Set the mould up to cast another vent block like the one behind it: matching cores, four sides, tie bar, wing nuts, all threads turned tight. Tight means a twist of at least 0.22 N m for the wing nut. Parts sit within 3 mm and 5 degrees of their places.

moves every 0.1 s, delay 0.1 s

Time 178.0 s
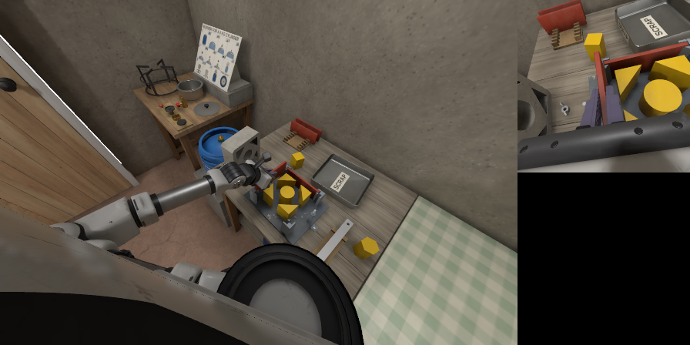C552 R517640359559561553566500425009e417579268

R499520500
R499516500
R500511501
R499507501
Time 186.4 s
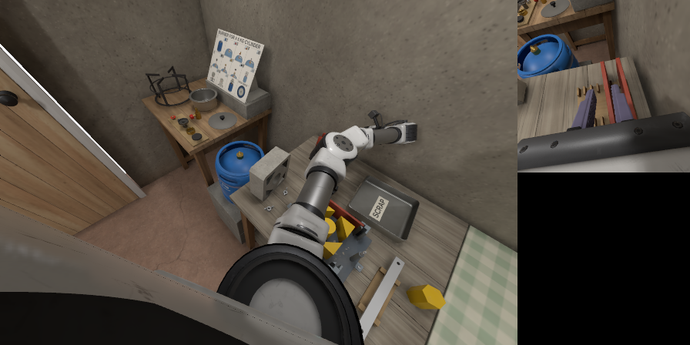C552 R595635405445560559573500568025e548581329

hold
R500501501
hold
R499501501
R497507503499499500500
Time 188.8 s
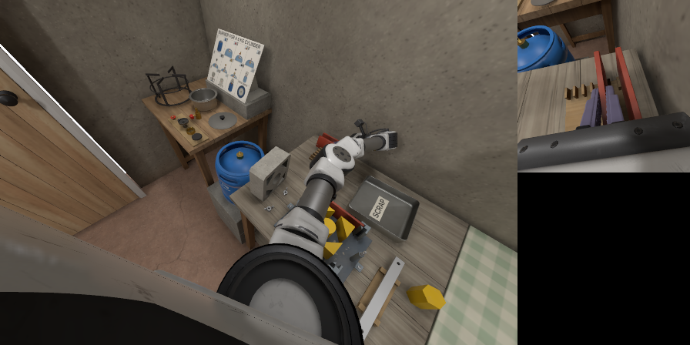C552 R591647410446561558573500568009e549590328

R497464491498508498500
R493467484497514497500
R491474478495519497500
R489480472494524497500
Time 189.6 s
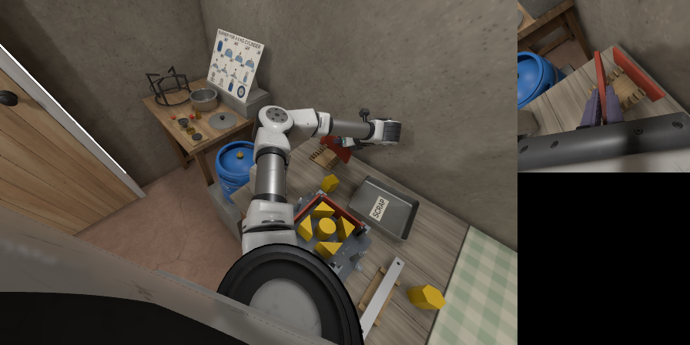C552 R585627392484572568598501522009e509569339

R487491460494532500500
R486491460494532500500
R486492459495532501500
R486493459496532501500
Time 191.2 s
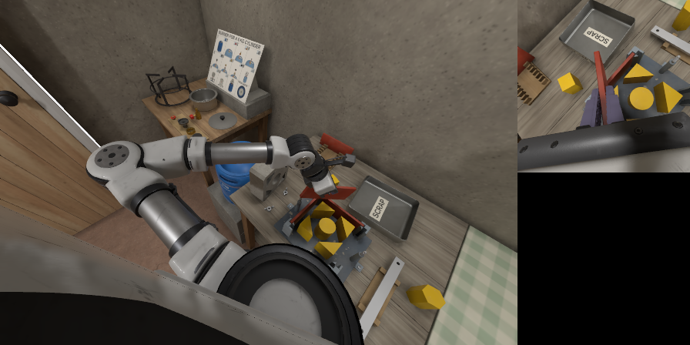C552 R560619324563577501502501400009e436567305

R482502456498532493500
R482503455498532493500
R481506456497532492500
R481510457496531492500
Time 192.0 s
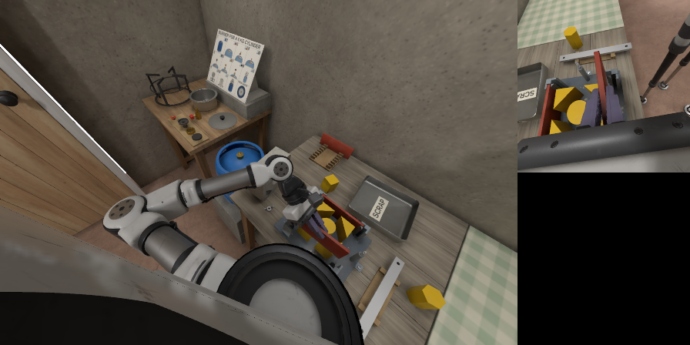C552 R546627291555563445429501430009e429597292

R497510496
R499503500500501500500
hold
hold
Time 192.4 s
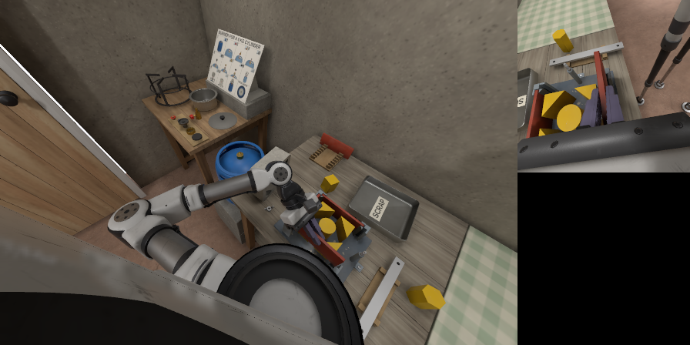C552 R545630289553562442425501433009e429601291

R499500500
R498502500499500501500
R498504500
R499505500
R500507500
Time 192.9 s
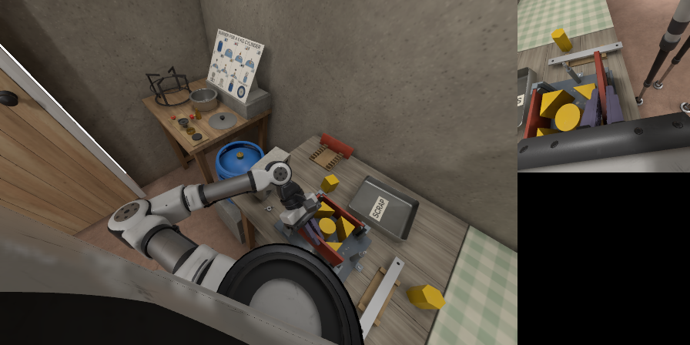C552 R545631289552562441425500433009e429601291

R500509500
R500513500
R500516501
R500520501
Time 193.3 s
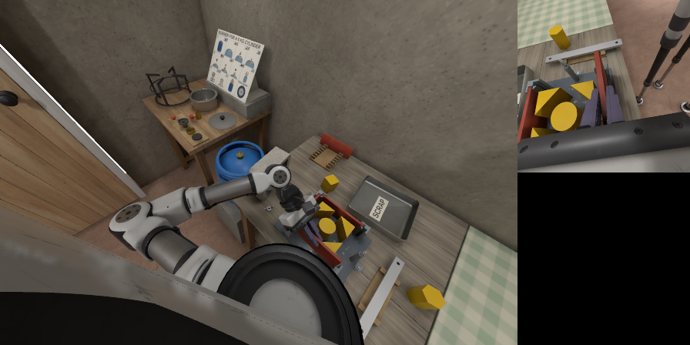C552 R545634289552562441425499433009e429602291

R500522501
R500522500
R500520500
R500515501
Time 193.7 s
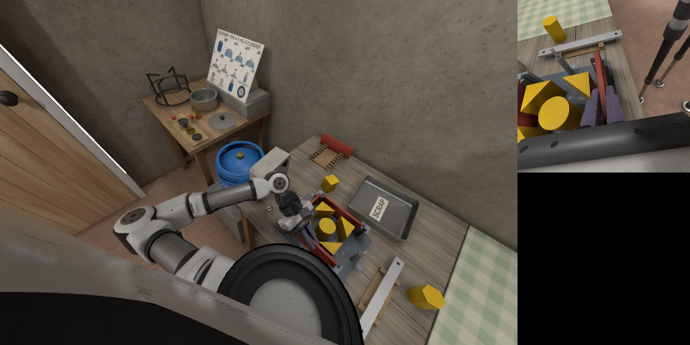C552 R545643289552562441425499434009e430606290

R500511501
R501507500
R501505500
hold
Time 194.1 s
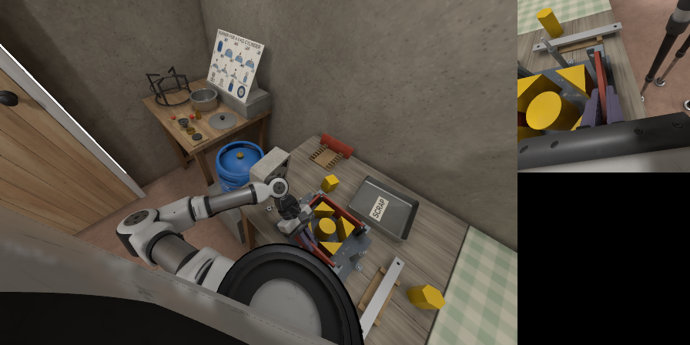C552 R545648289552562441425499434009e430607289

R500501501
hold
hold
R500500501500500500510
R500500501500500500505
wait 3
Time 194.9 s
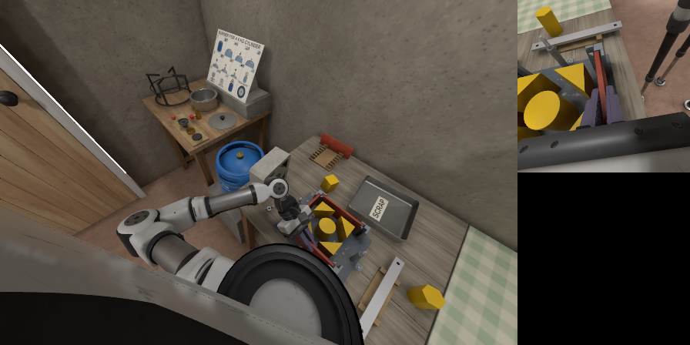C552 R545649289552562441425500434009e430608289

hold
hold
hold
hold
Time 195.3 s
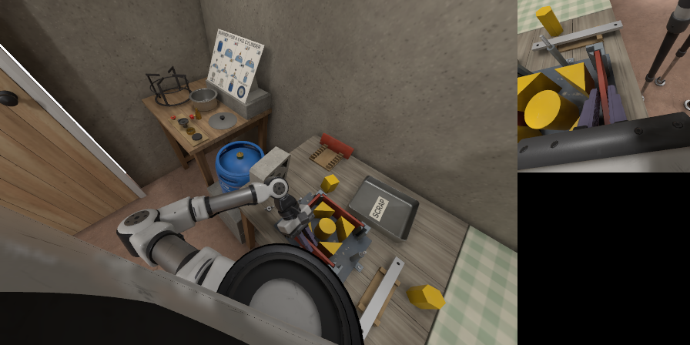C552 R545649290552562441425500434014e430608289

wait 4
R500492500
R500483500
R500473499
R500468499
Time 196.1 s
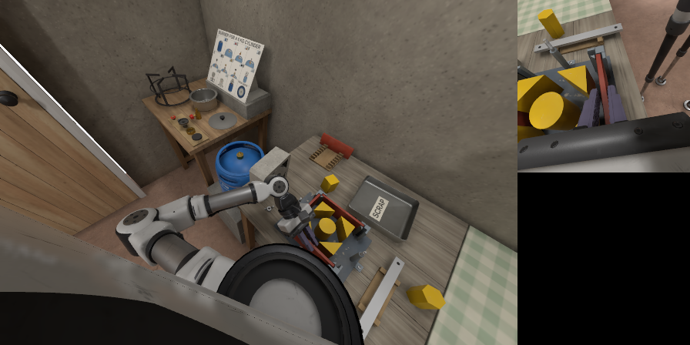C552 R545646290552562441425500434014e430606289

R500469499
R500476500
R500487500
hold
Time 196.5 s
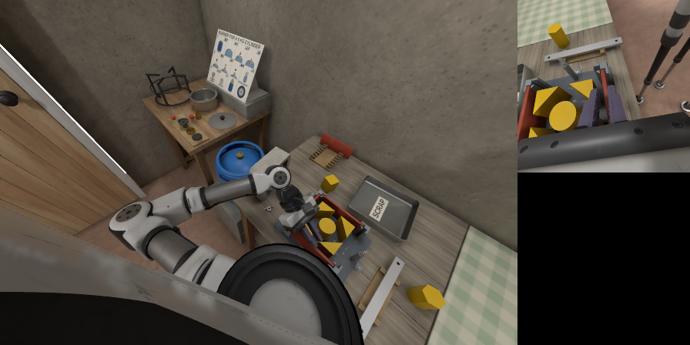C552 R544634289552562441425500434014e429601291

hold
hold
B500501496
B502504483
B504509465
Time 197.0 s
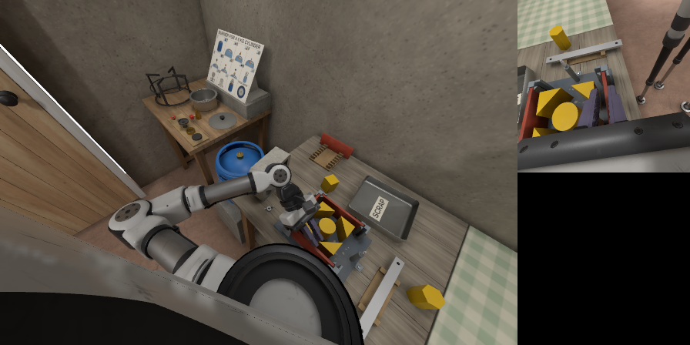C552 R544633289552562441425500434014e429601291

B507514448
B508517438
B509518435
B508516439
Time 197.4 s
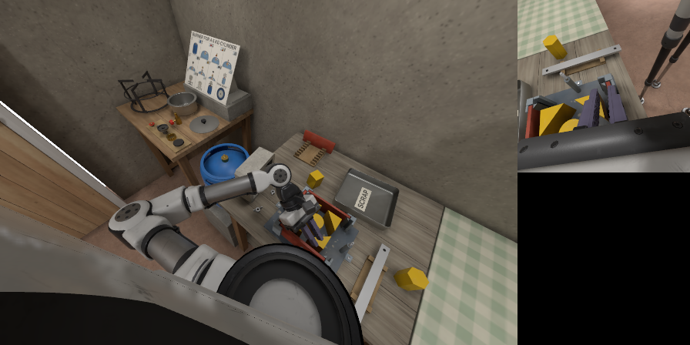C552 R545633289552562441425500434014e429601291

B506513449
B504509465
hold
hold
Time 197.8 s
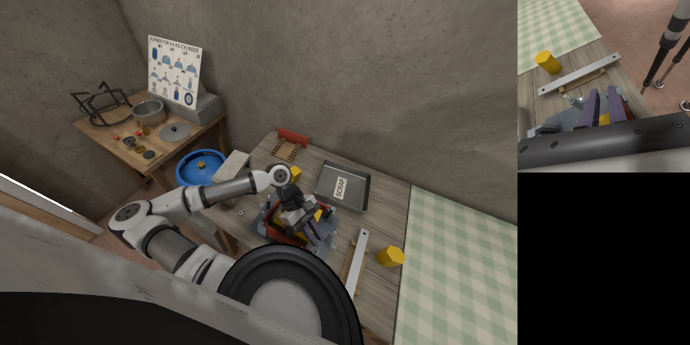C552 R544633289552562441425499434014e429601291

hold
hold
hold
R501494507500495500516
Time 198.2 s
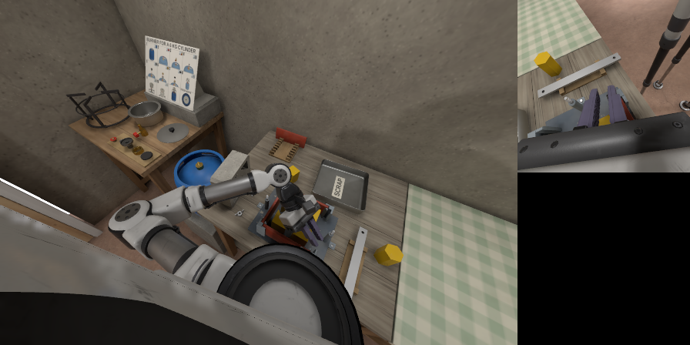C552 R544633290552562441425500434014e429601291

R503488515500490500500
R505486526500482501500
R506489536500475501500
R507492543500470501500
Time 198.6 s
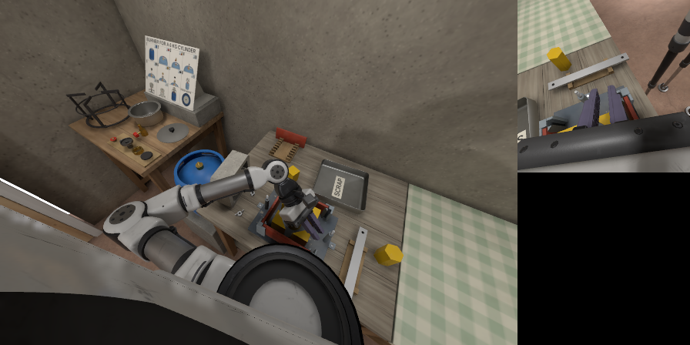C552 R546630295559562448434499424021e428599289

R507493546500468501500
R507495547500468501500
R506496548500468501500
R505497548500468501500
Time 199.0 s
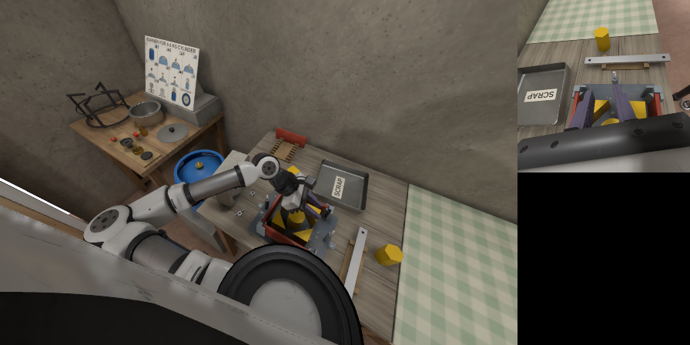C552 R548627313574563477472498404030e424594285

R504498548500468502500
R503499548500467502500e501469511
R503500547500467501500
R502500547499468500500
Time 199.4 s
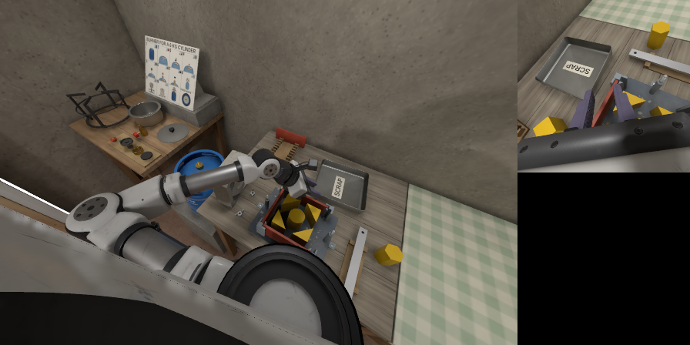C552 R550626332575565511516498401030e424584287

R501499547499468501500e512512522
R500499548500467501500e516528525
R500500548500467501500
R499501547500467500500
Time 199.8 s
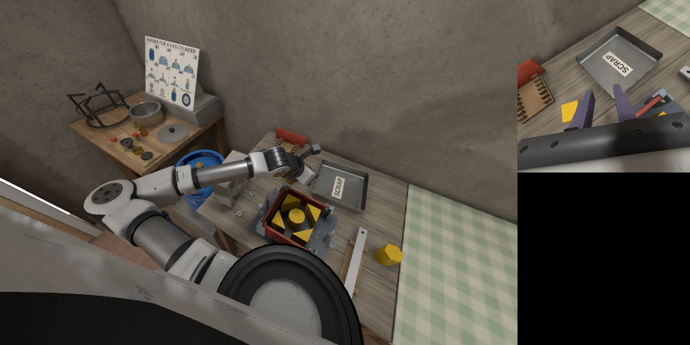C552 R551626351563566541557496418030e429585296

R498501546500467500500
R498502546500467501500
R498502545499467501500
R497503545499467500500
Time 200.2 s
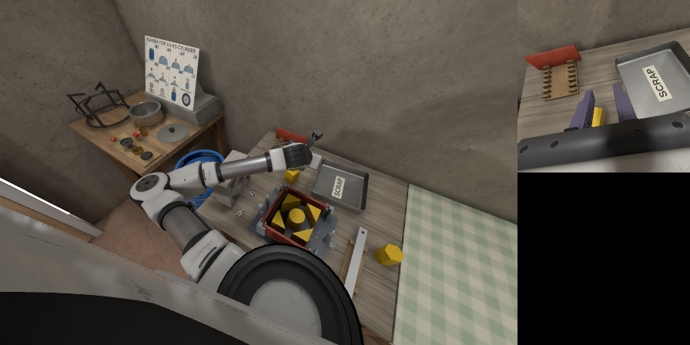C552 R551626370539567563587496450030e440594309

R497503544499467500500
R497504543499468500500
R497504542499468500500
R496506541499467500500e549488530
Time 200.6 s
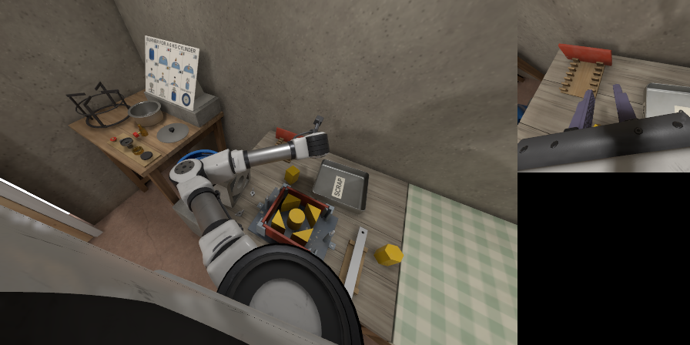C552 R550627388509568573600495493030e457597323

R497506540499467501500e550471530
R497507539500468501500e551462527
R497507540500468500500e555471522
R497508540500468499500e558480517
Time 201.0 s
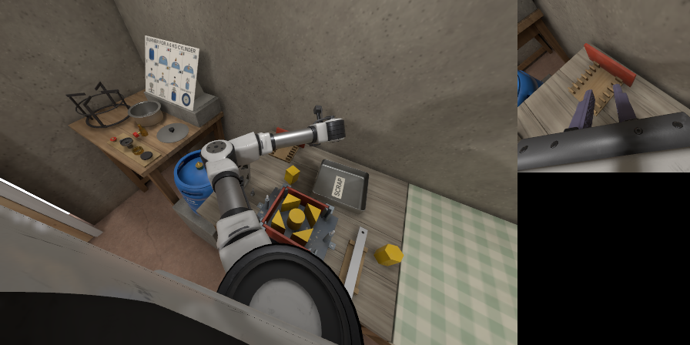C552 R548629404476568569593495537030e476588334

R497510539499468499500e564489513
R497513536500471499500e564499508
R497515533500474499500
R496518525500480499500
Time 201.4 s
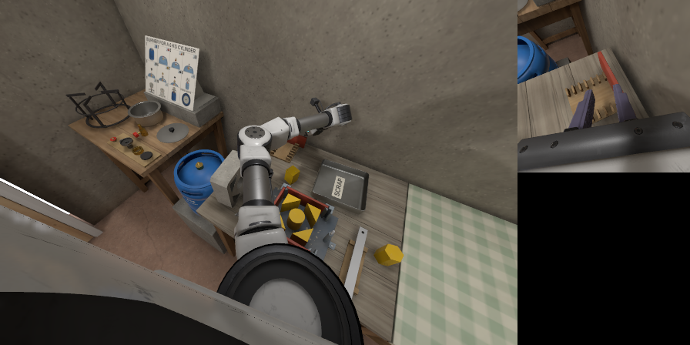C552 R547633421450569553568494573030e500584340

R495518517500487500500
R496513509500494500500
hold
hold
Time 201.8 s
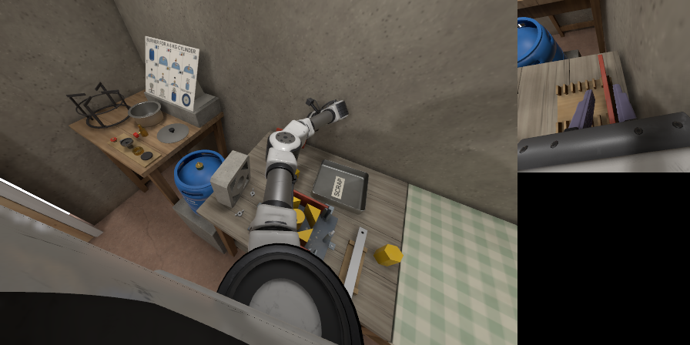C552 R545639429441569542552493585030e518587338

hold
hold
R498509501499500500500
R495517502499499500500
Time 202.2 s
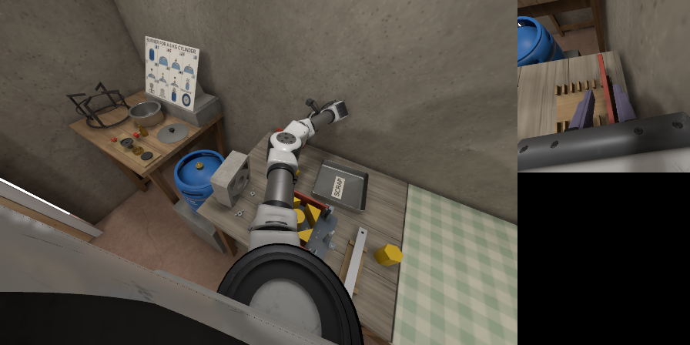C552 R545640429441569542552493585030e518588339

R494523504
R493522505
R494519504
R495514503
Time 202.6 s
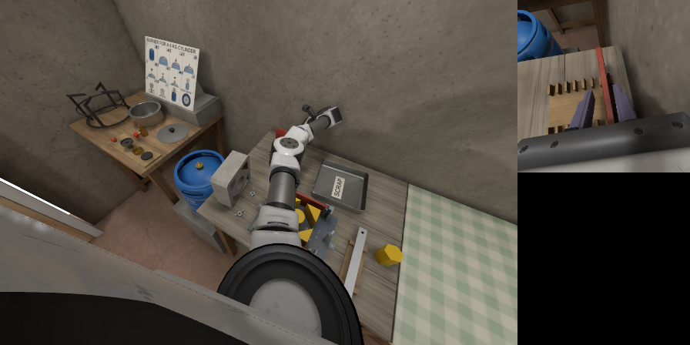C552 R542648430441569541551494586030e520591338

R498508502
hold
hold
R499499500500500500470
hold
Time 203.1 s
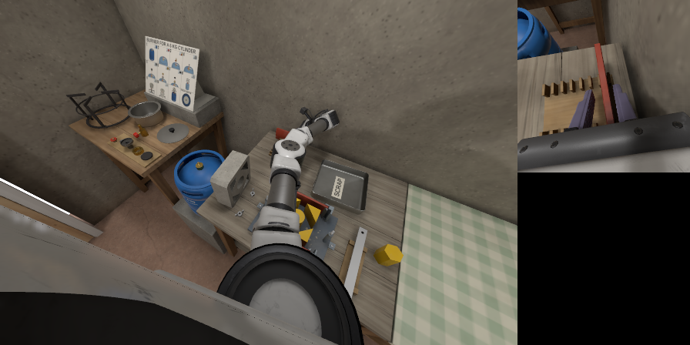C552 R542651431441569541551493586030e521593337

R500500500
hold
hold
hold
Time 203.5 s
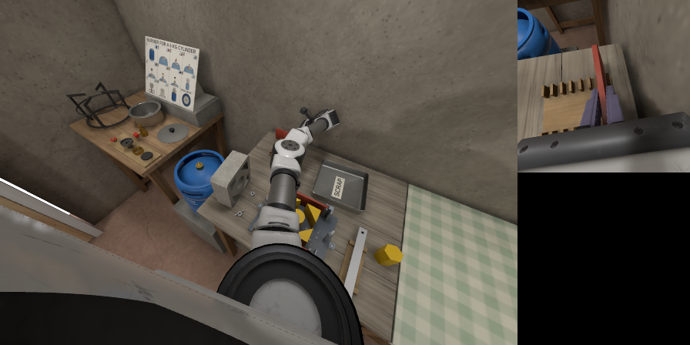C552 R541651431441569541551493586010e521593337

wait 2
R500491500
R500480500
R499466500
R500458500
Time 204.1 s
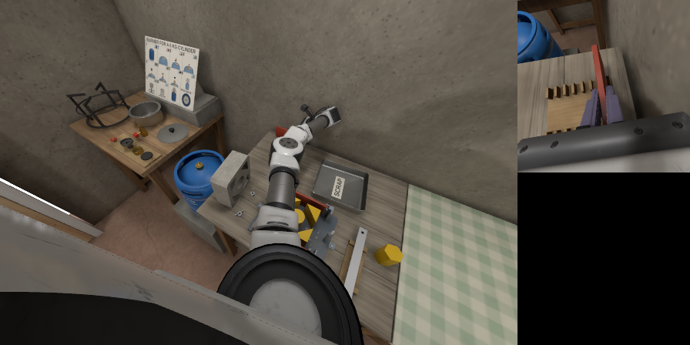C552 R541648431441569541551493586009e520591338

R500447500
R500440500
R500436500
R499437500
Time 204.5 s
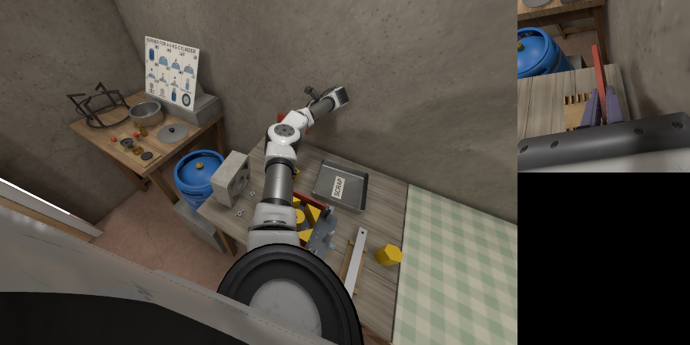C552 R541625431441569541551493586009e516581339

R500442499
R499451497
R497470489
R495488482
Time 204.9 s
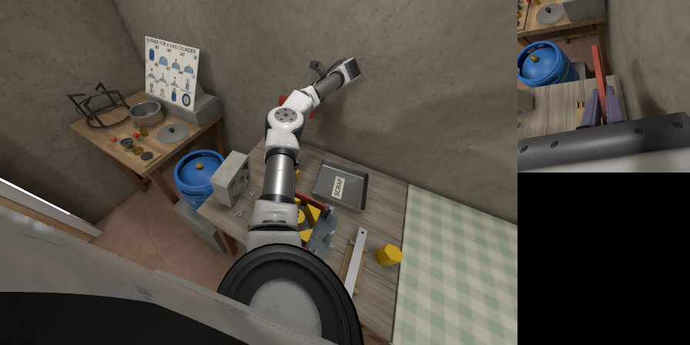C552 R541603430441569541551493586009e516569339

R494502478
R495508479e476495500
R497508486
hold
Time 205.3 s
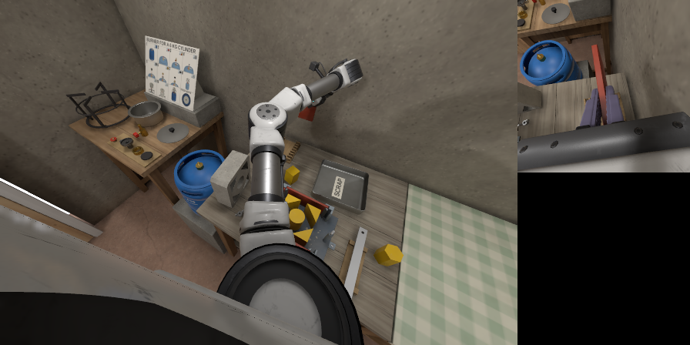C552 R539603423441569541551493586009e506567339

hold
hold
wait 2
B495503502
B487510504
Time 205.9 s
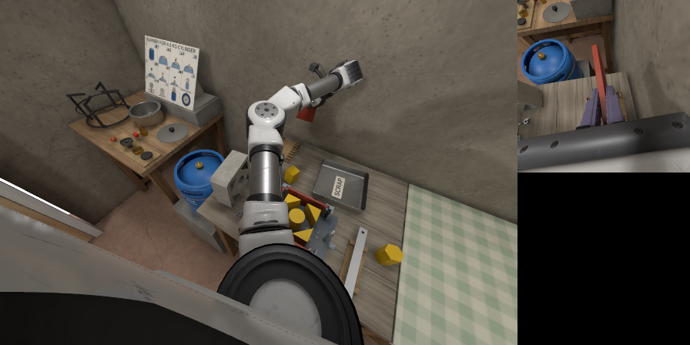C552 R539603421441570540551493586009e504566339

B476517508
B467524511
B459530514
B452535515
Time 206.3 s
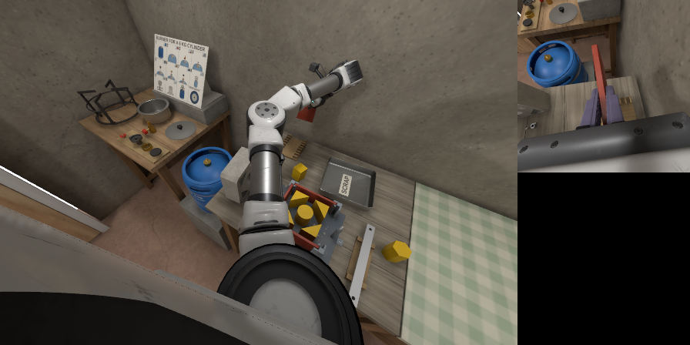C552 R539604421440569540551494586009e504566339

B447538517
B443540518
B442541519
B443541518
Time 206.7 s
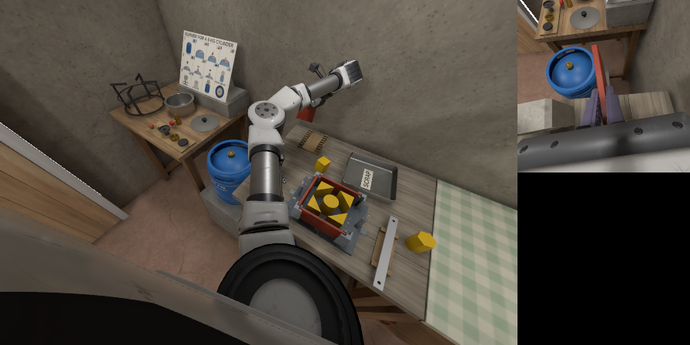C552 R539603421441569540551493586009e504566339

B445539518
B449536516
B455532515
B463527512
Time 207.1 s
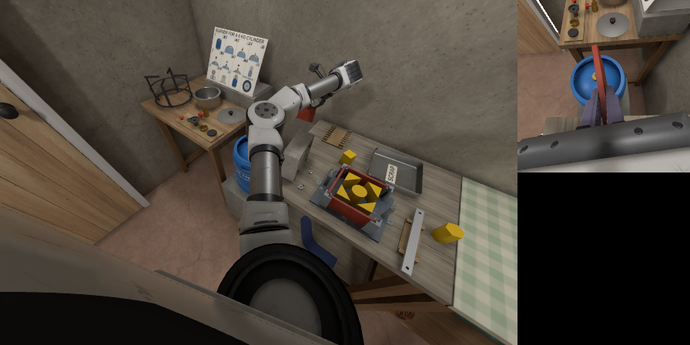C552 R539603421441570541551493586009e505566339

B472521510
B481514506
B491506503
hold
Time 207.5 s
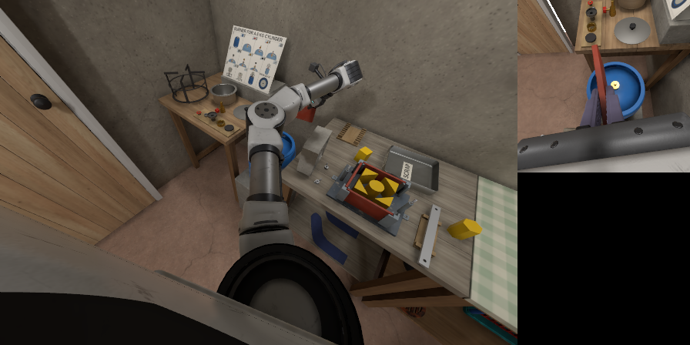C552 R539603422441570541551493586009e505566339

hold
hold
hold
hold
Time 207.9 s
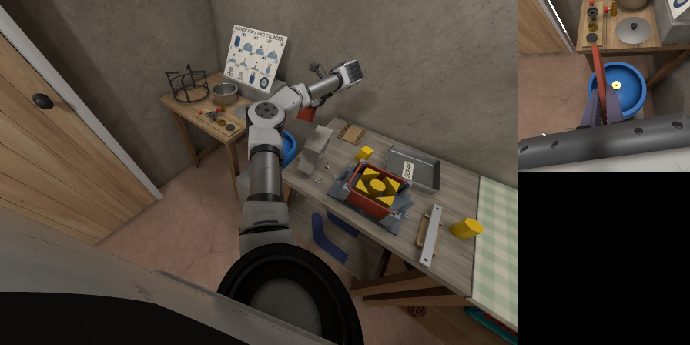C552 R539604421441569540551494586009e504566339

hold
R506493495500503500500
R514487489500507500500e495486498
R526484479500513500500e490479496
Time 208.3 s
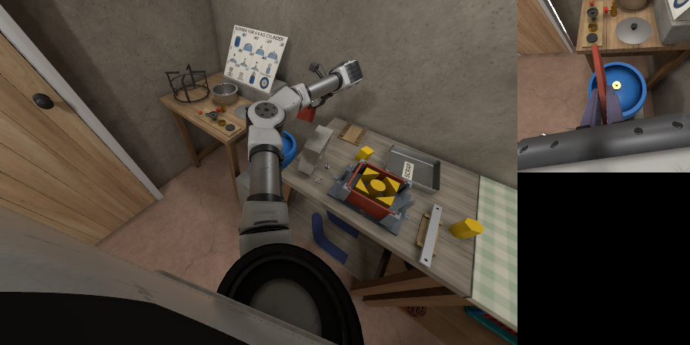C552 R540603421441570541552494585009e504565339

R535488471499518501500e490481496
R541492466499521501500
R544496464499523501500
R546498463499523501500
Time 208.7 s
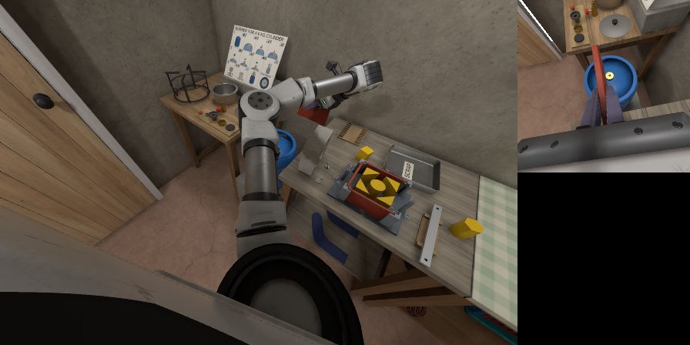C552 R552598410451569553570494571009e500558338

R546500462499523501500
R547501462499523501500
R546503462499523501500
R546504462499523501500
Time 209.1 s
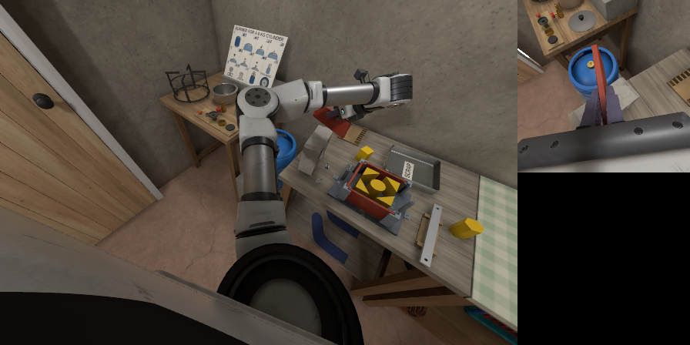C552 R571598395470569565589496545009e500556337

R547505462499523500500
R547507461499523500500
R546509461500523501500
R546510461500523501500
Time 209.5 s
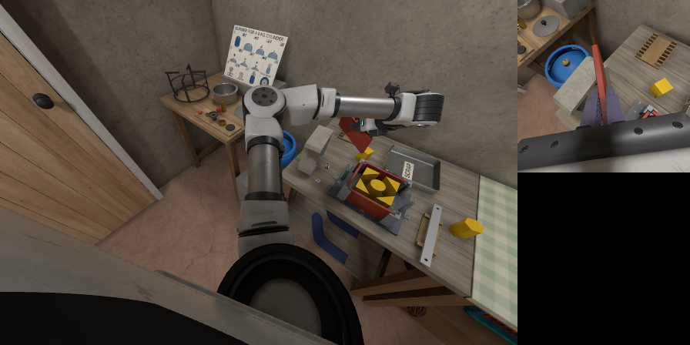C552 R590600379491570571599498515009e504556337

R546511461500523501500
R546513460499523500500
R546515460500523500500
R545518461500523501500
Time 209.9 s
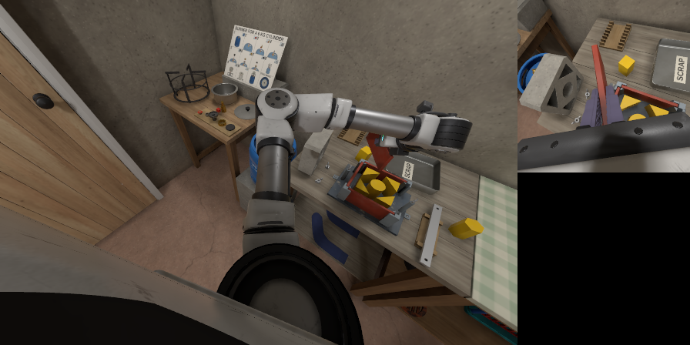C552 R608604363513570570598499482009e511558338

R544520461500523501500
R543525462500522501500
R541529463500520500500
R536536467500518500500
